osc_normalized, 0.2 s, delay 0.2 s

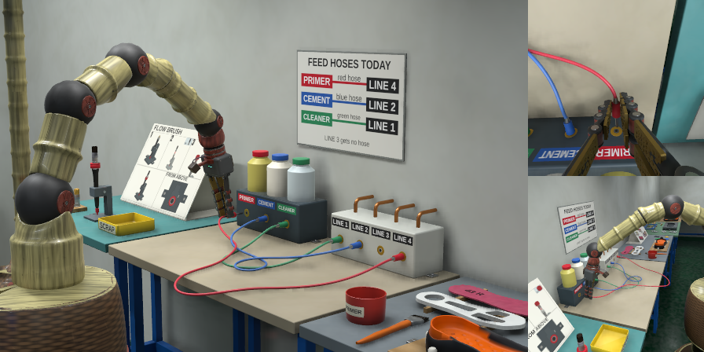R 532 556 68, 20 11 -97, -45 89 0, 14. Base. Camera 127 -1887 617, 20 96 -18, 98 -21 -1

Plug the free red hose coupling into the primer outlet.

[0.058, 0.028, 0.001, 0.000, 0.000, 0.000, 1.00, 0.000, 0.000, 0.000]
